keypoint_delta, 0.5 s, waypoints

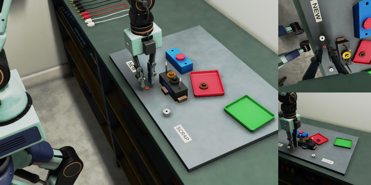R -29 702 841, 0 100 0, 91 0 42, 21. Base. Camera 761, -5 67 74, 100 7 0

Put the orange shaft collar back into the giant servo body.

R500522500 B500500500
